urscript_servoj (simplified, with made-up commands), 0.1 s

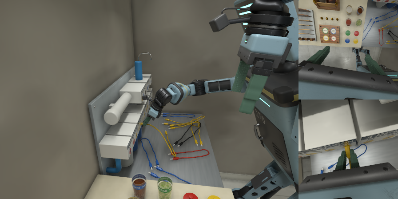R joints 94 29 -72 85 46 -77 54, 666 -162 187, 53 -1 -85, 0 -100 1, 13. L joints 19 128 43 104 -45 102 -151, 356 331 561, 13 -2 -99, -17 -99 0, 110. Torso joints 435. Base. Camera 496 689 693, 15 -91 -38, -99 -15 -3
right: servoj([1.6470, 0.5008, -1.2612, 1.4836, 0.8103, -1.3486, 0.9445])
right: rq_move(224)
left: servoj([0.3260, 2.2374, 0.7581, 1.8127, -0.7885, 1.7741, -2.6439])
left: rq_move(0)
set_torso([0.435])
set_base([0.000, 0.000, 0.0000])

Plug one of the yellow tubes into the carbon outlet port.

right: servoj([1.6447, 0.5062, -1.2602, 1.4945, 0.8066, -1.3416, 0.9431])
right: rq_move(196)
left: servoj([0.3268, 2.2367, 0.7578, 1.8138, -0.7886, 1.7741, -2.6434])
set_base([0.000, 0.000, -0.0004])
